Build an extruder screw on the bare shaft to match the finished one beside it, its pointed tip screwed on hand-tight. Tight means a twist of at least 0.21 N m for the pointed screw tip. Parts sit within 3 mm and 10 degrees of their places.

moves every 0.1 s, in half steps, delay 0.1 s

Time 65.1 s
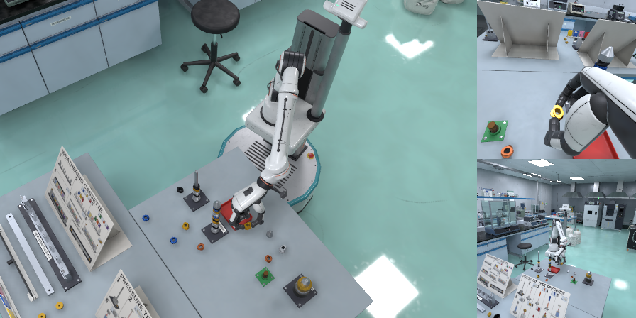C557 R543914438510590457402500478012t524542654i525587656m509564589r486560579l469560572e579819571

R486462551502536500500
R483466548502538501500
R483466546502538501500
R480468544504536499500
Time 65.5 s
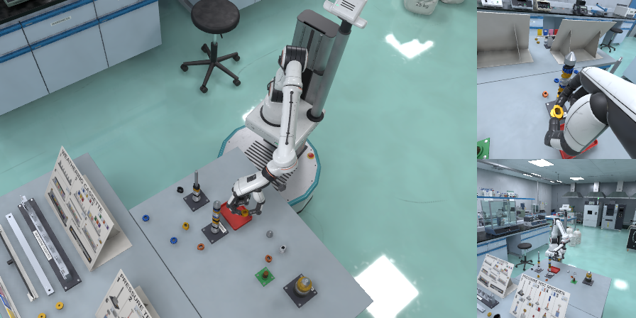C557 R538905449496590456400500509012t524542654i525587656m509564589r486560579l469560572e581816577

R476468545504536499500
R476470543502538500500
R475472539502538500500
R470474538502536500500
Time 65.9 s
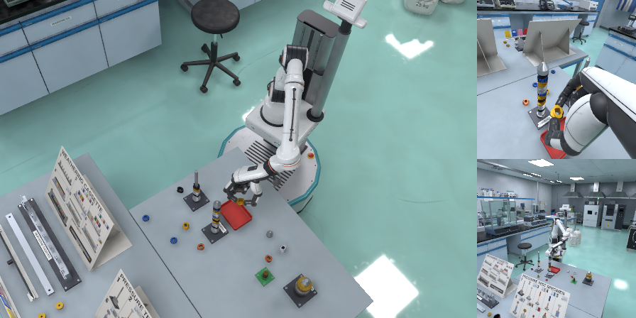C557 R533899458485590459407501536012t524542654i525587656m509564589r486560579l469560572e581816577

R469476539502536500500
R466476537502538500500
R466476535502538501500
R465478534502538501500
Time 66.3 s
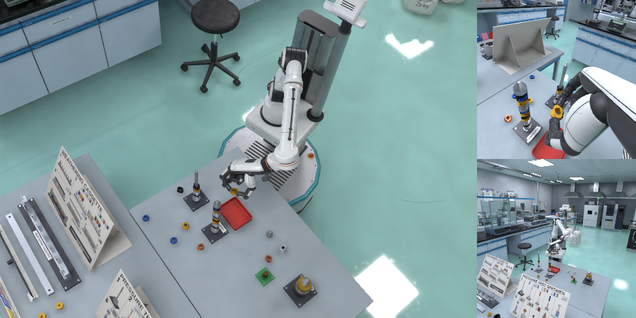C557 R525893466475590465420500560012t524542654i525587656m509564589r486560579l469560572e580818574

R463480534502538500500
R459480533502538500500
R458480531500536500500
R458482531500538500500
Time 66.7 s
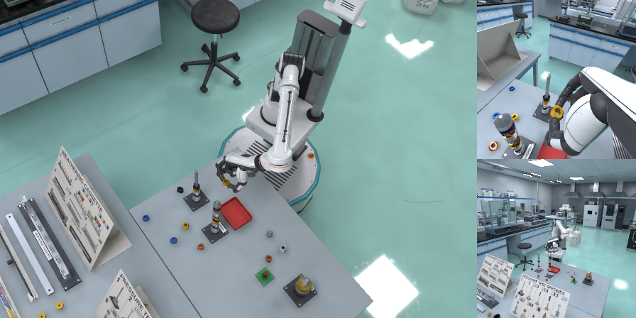C557 R518889472467590472436500577012t524542654i525587656m509564589r486560579l469560572e578820570

R460482531502538500500
R458480531502536501500
R456482532502536501500
R452484531500536500500
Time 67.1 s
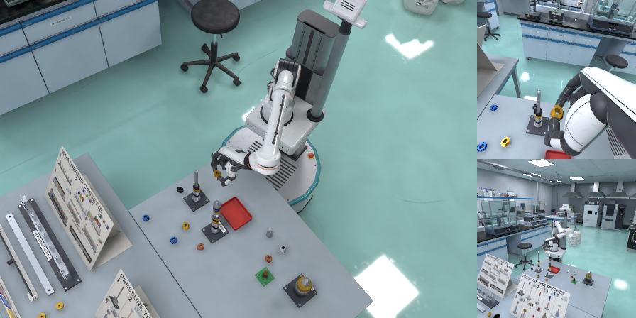C557 R507884480460590484463500593012t524542654i525587656m509564589r486560579l469560572e573824562

R449486527500536500500
R448492521502528500500
R453500512502518500500
R471500507500510500500
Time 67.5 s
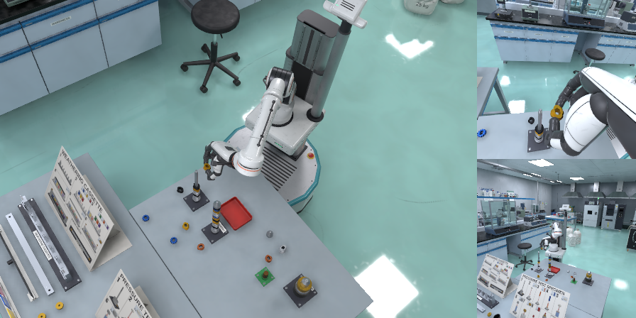C557 R498883484459591492481500598012t524542654i525587656m509564589r486560579l469560572e567829557

R491500504
R499498502500500502500
hold
hold
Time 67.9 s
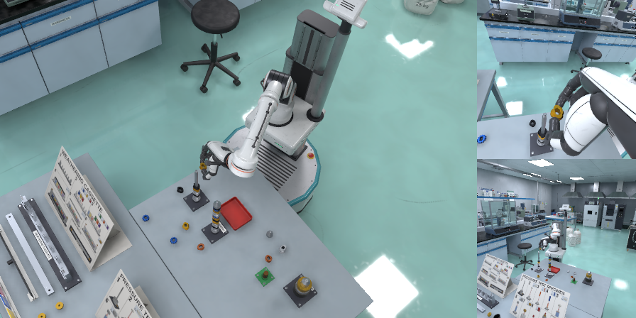C557 R495883484458591493484500599012t524542654i525587656m509564589r486560579l469560572e565831555

hold
hold
R480502501500502498500
R463508499
R465518499500502498500
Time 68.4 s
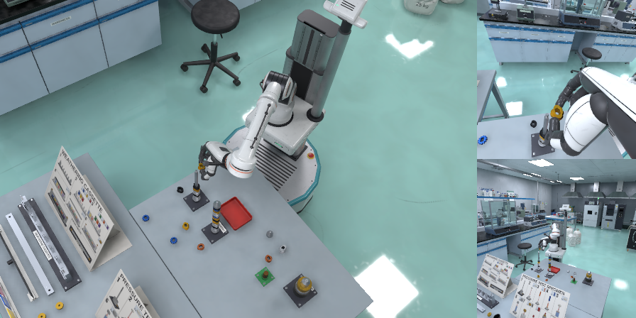C557 R491884484459591494485500599012t524542654i525587656m509564589r486560579l469560572e563833553

R479524499500502498500
R492526500
R498528500
R501534504
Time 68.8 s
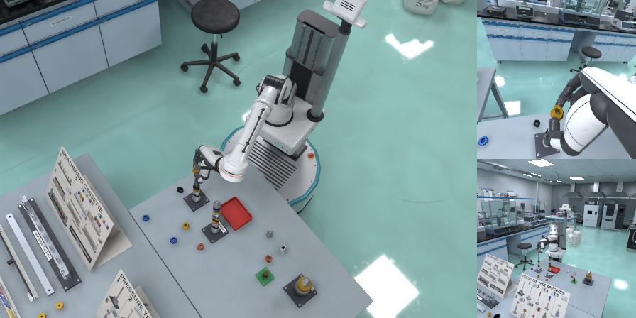C557 R489889483460591495486500599012t524542654i525587656m509564589r486560579l469560572e561835551

R501544504
R500564502
R500580502
R500578502
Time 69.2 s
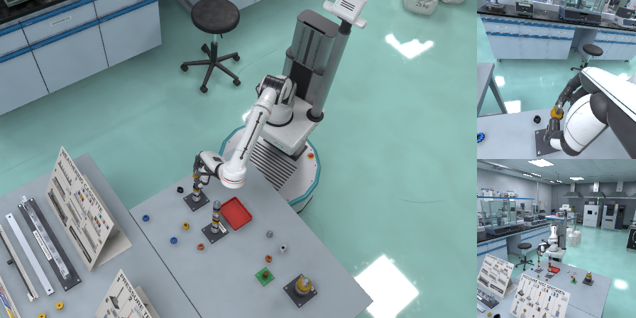C557 R489902483459591495486500599012t524542654i525587656m509564589r486560579l469560572e561835551

R501564504t500506498i501494497
R501546504t500502499i500498499
R500528502t500499500i500501500
R500512502t500499500i500501500
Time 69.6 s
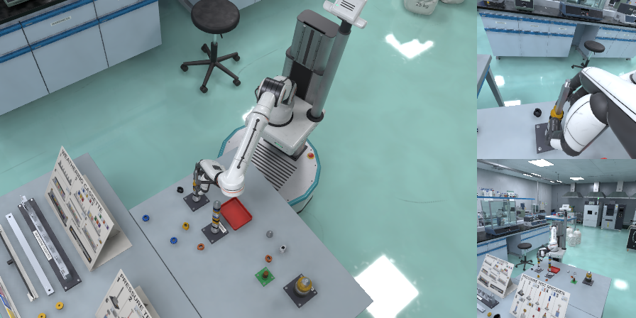C557 R489915483459591495486500599013t524542654i525588656m509564589r486560579l469560572e561837550

Rt500498500i500502500
Rt500498500i500502500
Rt500494500i499507500m500499503r500499502l500499502
Rt500492501i499509500m500499508r500496504
Rt500495500m500498510r500498508l501497507
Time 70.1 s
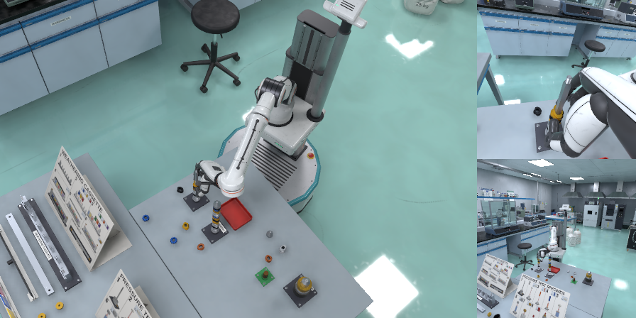C557 R489916483459591494486500599021t524536654i524594657m509563591r486559581l468559573e560837549

Rt500499500m500499510r500499506l501499504
R505496503m500500508r500500504l501498507
R524486506r500500503l501499506
R545470507500498500500r500500503
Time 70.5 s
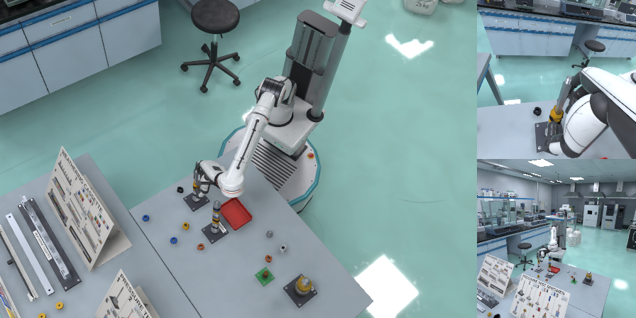C557 R489916484459591494486500599026t524533655i524599657m509561603r486557588l469557579e561837550

R543438508500494500500m499500501r500500503
R526412506500490500500r500500503l500500501
R502398501500488498500m500500501r500500503
R483396496500486500500
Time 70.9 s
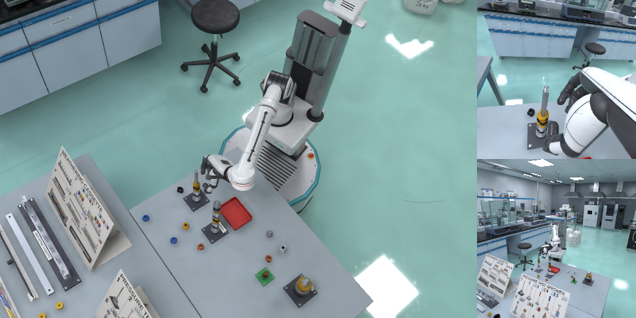C557 R497904484459591492481500598025t524534655i524599657m508562605r486557592l470556584e566831555

R466400494500480500500
R457412492500474500500
R448442490500468502500
R446478489500464502500
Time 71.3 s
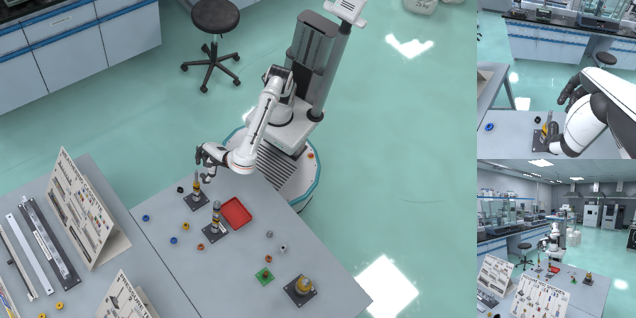C557 R491883482462591486467501594026t524534655i524599657m509562606r486557594l469556584e566828559

R444508489499464502500
R444524489497464503500
R443538487497462503500
R443548487499462502500
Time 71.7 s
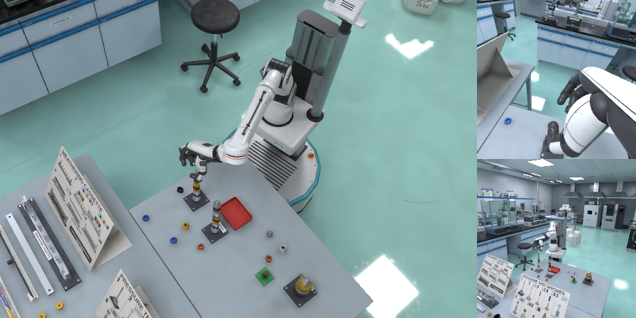C557 R478884478468591475440500580026t524534655i524599657m509562606r486557594l469556584e564824566

R443556487499462502500
R443560487496462501500
R444562489496464501500
R442564490497464503500
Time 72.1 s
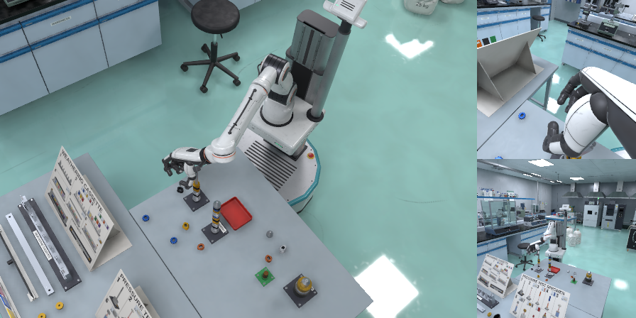C557 R466897474476591467420500560025t524534655i524599657m509562606r486557594l469556584e560823569

R443564487497462503500
R443562487496462501500
R443562487496464501500
R441564488496464501500
